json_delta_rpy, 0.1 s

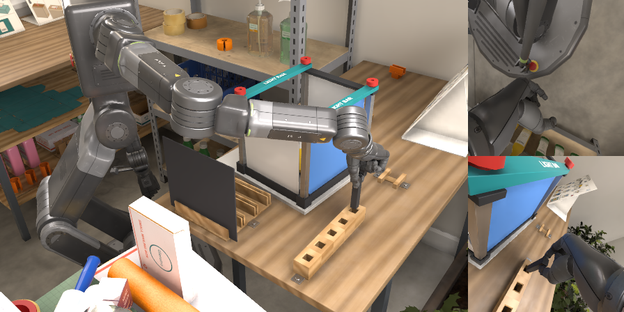R 472 -576 931, 0 -1 -100, 85 53 0, 2, tips 15 34 124, 16 59 125, 7 44 65, -10 40 58, -21 40 52. L 55 308 389, 14 72 -68, -8 69 72, 27, tips 15 -17 124, 15 -76 126, 7 -44 74, -10 -40 66, -21 -39 59. Base. Camera -68 -1364 1629, 24 79 -56, 95 -32 -5

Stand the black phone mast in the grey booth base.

{"right": {"position": {"x": 0.3, "y": 0.2, "z": 23.6}, "grip": 0.00}}
